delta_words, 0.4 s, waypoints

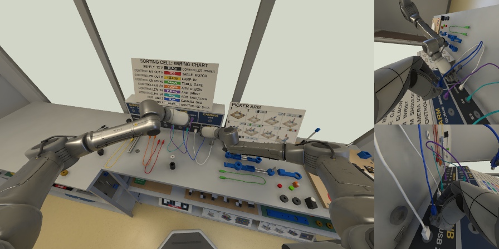R 125 634 579, 5 66 75, -99 -4 11, 17, tips 15 28 132, 16 76 135, 7 47 75, -11 45 67. L -10 470 501, 19 72 67, -97 2 26, 2, tips 17 -38 134, 17 -64 137, 7 -49 67, -11 -46 60. Base. Camera 1499, 0 70 72, 100 0 0

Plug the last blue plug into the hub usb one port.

R down 2 near 2 cw 6 open 14t498486502i500500500m500500506r500498504 L right 1 away 1 close 2t504483494i503519494m500500500r500500500 B500500500
